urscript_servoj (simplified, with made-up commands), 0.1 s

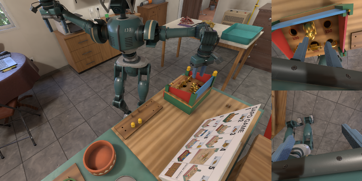R joints 162 57 -121 99 -49 115 -139, 328 -318 444, 0 0 -100, 0 -100 0, 110. L joints 56 98 -42 99 97 -104 38, 326 540 234, 0 0 -100, 56 -83 0, 38. Torso joints 427. Base. Camera 1014 422 712, -69 -26 -68, -30 95 -7
right: servoj([2.8223, 0.9963, -2.1203, 1.7286, -0.8590, 2.0131, -2.4298])
right: rq_move(0)
left: servoj([0.9742, 1.7068, -0.7298, 1.7211, 1.6871, -1.8065, 0.6553])
left: rq_move(167)
set_torso([0.427])
set_base([0.000, 0.000, 0.0000])

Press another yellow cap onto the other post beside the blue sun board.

left: servoj([0.9976, 1.5061, -0.6462, 1.7287, 1.5924, -1.9266, 0.6386])
